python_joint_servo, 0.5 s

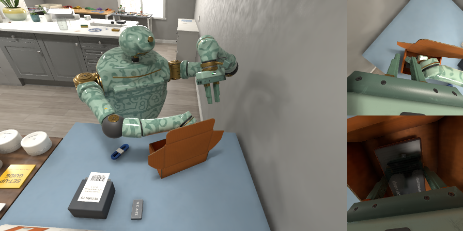R joints 99 -3 -93 77 118 -105 27, 494 84 23, 0 -1 -100, 100 -6 0, 84. L joints 119 44 -64 114 140 -138 117, 514 197 323, 48 -2 -88, -6 -100 -1, 26. Torso joints 207. Base. Camera 922 -243 690, -66 41 -63, 49 87 5
right.servo_j([1.720, -0.060, -1.617, 1.341, 2.056, -1.832, 0.470])
right.gripper.move(0.084)
left.servo_j([2.081, 0.769, -1.108, 1.984, 2.450, -2.416, 2.035])
left.gripper.move(0.026)
torso.move(0.207)
base.move(0.000, 0.000, 0.000)

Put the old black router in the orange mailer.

right.servo_j([1.710, -0.061, -1.619, 1.335, 2.044, -1.825, 0.462])
right.gripper.move(0.096)
